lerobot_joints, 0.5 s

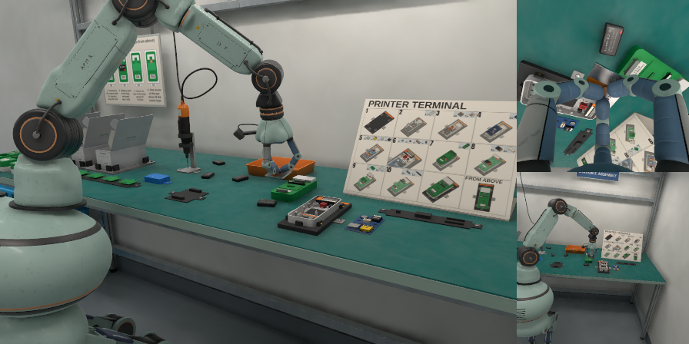R joints 53 25 97 20 49 -65, 328 -407 901, 14 0 -99, 99 0 14, 9, tips 0 -8 132, 13 7 132, -13 7 132. Torso joints 191. Base. Camera -553 -933 1172, 80 54 -25, 55 -84 -4
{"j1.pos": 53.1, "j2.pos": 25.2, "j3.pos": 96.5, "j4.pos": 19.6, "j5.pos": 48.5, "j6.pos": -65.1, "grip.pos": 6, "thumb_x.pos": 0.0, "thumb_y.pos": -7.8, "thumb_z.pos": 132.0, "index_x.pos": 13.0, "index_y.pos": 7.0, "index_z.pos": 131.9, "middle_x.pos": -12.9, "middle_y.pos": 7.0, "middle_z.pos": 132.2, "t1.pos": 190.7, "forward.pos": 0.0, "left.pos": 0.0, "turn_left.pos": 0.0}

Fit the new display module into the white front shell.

{"j1.pos": 53.2, "j2.pos": 25.2, "j3.pos": 96.5, "j4.pos": 19.7, "j5.pos": 48.5, "j6.pos": -65.1, "grip.pos": 0, "thumb_x.pos": 0.0, "thumb_y.pos": -4.8, "thumb_z.pos": 130.1, "index_x.pos": 8.9, "index_y.pos": 5.0, "index_z.pos": 128.9, "middle_x.pos": -8.0, "middle_y.pos": 4.8, "middle_z.pos": 129.2, "t1.pos": 190.7, "forward.pos": -11.0, "left.pos": -74.0, "turn_left.pos": 0.1}
